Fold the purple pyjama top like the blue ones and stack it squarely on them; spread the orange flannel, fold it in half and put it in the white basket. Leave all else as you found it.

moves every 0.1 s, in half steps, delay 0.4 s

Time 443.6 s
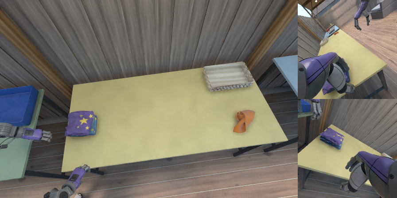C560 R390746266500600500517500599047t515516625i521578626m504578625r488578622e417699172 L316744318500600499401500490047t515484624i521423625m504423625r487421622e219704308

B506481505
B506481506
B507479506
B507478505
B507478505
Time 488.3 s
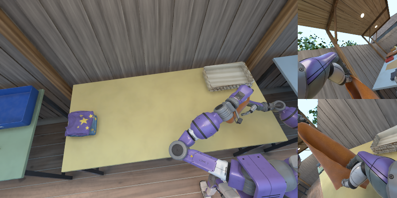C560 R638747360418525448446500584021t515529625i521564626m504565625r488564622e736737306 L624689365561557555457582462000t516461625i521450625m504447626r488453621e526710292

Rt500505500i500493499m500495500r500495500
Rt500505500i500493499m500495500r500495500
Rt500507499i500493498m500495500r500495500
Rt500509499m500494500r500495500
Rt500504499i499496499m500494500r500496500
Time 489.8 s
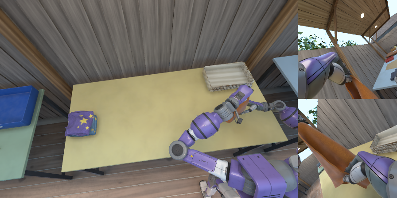C560 R638748360419526448446500584000t515539625i521553626m502551625r488547622e736737306 L624689365561557555457582462000t516461625i521450625m504447626r488453621e526710292

hold
hold
hold
hold
hold
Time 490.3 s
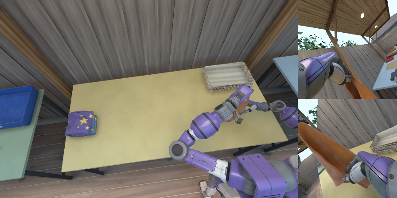C560 R638748360418525448446500584000t515539625i521553627m501551625r488547622e736737306 L624689365561557555457582462000t516461625i521450625m504447626r488453621e526710292

hold
hold
hold
hold
hold
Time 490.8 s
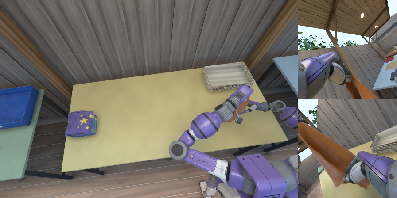C560 R638748360418525448446500584000t515539625i521553627m501551625r488547622e736737306 L624689365561557555457582462000t516461625i521450625m504447626r488453621e526710292

hold
hold
hold
hold
hold
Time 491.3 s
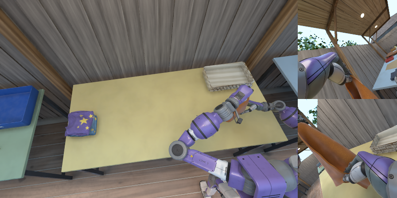C560 R638748360418525448446500584000t515539625i521553627m501551625r488547622e736737306 L624689365561557555457582462000t516461625i521450625m504447626r488453621e526710292

hold
hold
hold
R501498501501502499500 L497500500
R514488509510504493500 L491498503497498500500
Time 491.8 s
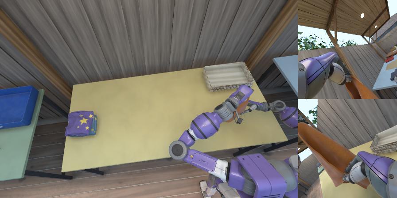C560 R638748360418525448446500584000t515539625i521553627m501551625r488547622e736737306 L624689365561557555457582462000t516461625i521450625m504447626r488453621e526710292

R525478515519506485500e531464506 L486498508494496500500
R529474519523508483500e535456505 L484498510493494501500
R529476519523510483500e532460502 L481500510494492503500
R531474520524510482500 L481500510494492503500
R529474519522508482500 L481500510493492501500
R529472519523508483500 L481498510493492501500
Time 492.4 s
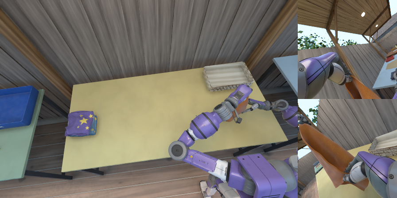C560 R641746362419534453449497586000t515539625i521553627m501551625r488547622e739733307 L622689366560558554458581460000t516461625i521450625m504447626r488453621e526709291

R529474519523510483500 L481498510493494501500
R524470522522510482500 L480500514493494501500
R515466524522512482500 L478502518492494500500
R512462527522512482500 L477502522493494498500
R512462524519512482500 L477502522493494498500
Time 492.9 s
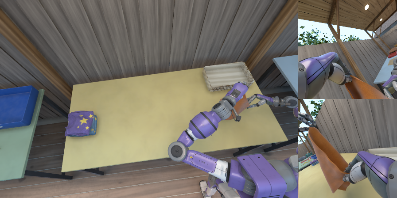C560 R649740368423555469455486588000t515539625i521553627m502551625r488547622e747723307 L617689368556563555459578452000t516461625i521450626m504447626r488453621e525707290

R512460524520512483500 L478502521493494498500
R512462524522512482500 L478502521490494498500
R512462524522512482500 L477502519492494500500
R511462526520512483500 L478504521493494498500
R507466527517514483500 L478510524492494497500
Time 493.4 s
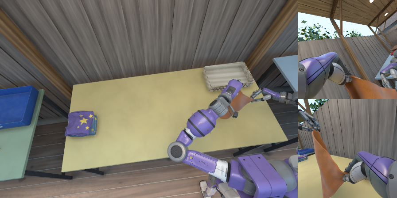C560 R654731375431572489461476589000t515539625i521554627m502550625r488547622e751714308 L611690373553566553462574445000t516461625i521450626m504447626r488453621e524705290

R499472528516514485500 L481516527489494497500
R497476528516514485500 L482518528489494497500
R498476530516514485500 L482520528492494497500
R497476528516514485500 L484520527492494497500
R497474528516514485500 L482520528489494497500
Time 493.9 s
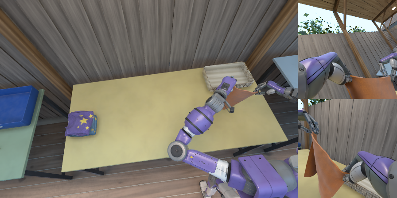C560 R658721383444582511467465588000t515539625i521554627m502550625r488547622e750710311 L606691379551569550467570437000t516461625i521450626m504447626r488453621e524704291

R497474528516516485500 L481520529489494497500
R498476530513516485500 L482520528492494497500
R495484530512512486500e474492528 L485524528492494497500
R491492531509510486500 L487530529490494496500
R491496531507510487500 L488534531490494496500
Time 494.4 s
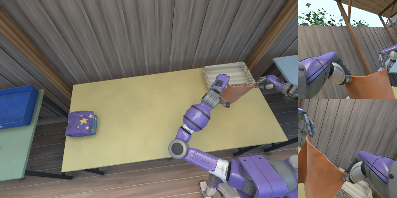C560 R658715392459586530472457586000t515539625i521554627m502550625r488547622e745711318 L601697386551573546472564429000t516461625i521450626m504447626r488453621e525705293

R490498530506512489500 L490536530492492497500
R490496530507512487500 L488536528492492497500
R491496528507510487500 L490530527493494496500
R495496518 L493518518494496497500
hold
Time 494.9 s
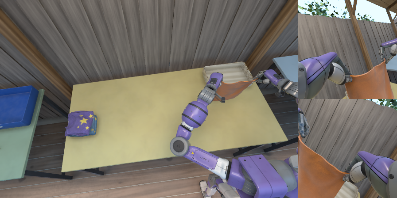C560 R657711400474587542476452584000t515539625i521554627m502550625r488547622e737710326 L597704394551575542478559422000t516461625i521450626m504447626r488453621e528707296

hold
hold
hold
hold
L500500500
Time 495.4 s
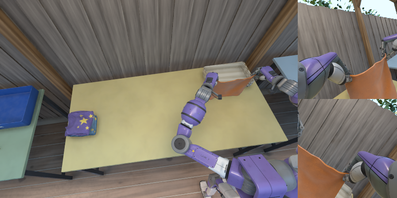C560 R656710406484587547478450584000t515539625i521554627m502550625r488547622e731709331 L595710400551576540483554418000t516461625i521450626m504447626r488453621e530709299

hold
hold
hold
hold
hold
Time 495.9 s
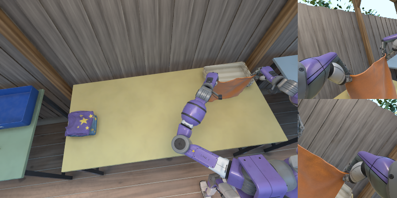C560 R656710406484587547478450584000t515539625i521554627m502550625r488547622e731709330 L595710400551576540483554418000t516461625i521450626m504447626r488453621e530709299

hold
hold
hold
hold
hold
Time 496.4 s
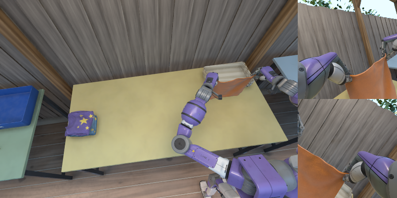C560 R656710406484587547478450584000t515539625i521554627m502550625r488547622e731710330 L595710400551576540483554418000t516461625i521450626m504447626r488453621e530709299

hold
hold
hold
hold
hold
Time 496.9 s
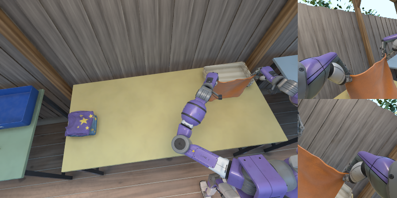C560 R656710406484587547478450584000t515539625i521554627m502550625r488547622e731710330 L595710400551576540483554418000t516461625i521450626m504447626r488453621e530709299

hold
hold
hold
hold
hold
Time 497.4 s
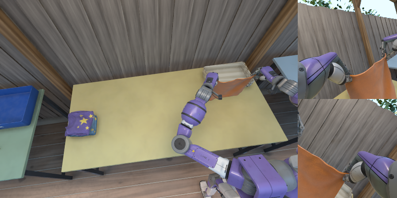C560 R656710406484587547478450584000t515539625i521554627m502550625r488547622e731709330 L595710400551576540483554418000t516461625i521450626m504447626r488453621e530709299

hold
hold
hold
hold
hold
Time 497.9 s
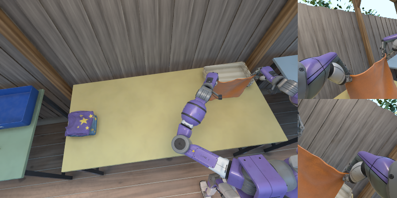C560 R656710406484587547478450584000t515539625i521554627m502550625r488547622e731710330 L595710400551576540483554418000t516461625i521450626m504447626r488453621e530709299

hold
hold
hold
hold
hold
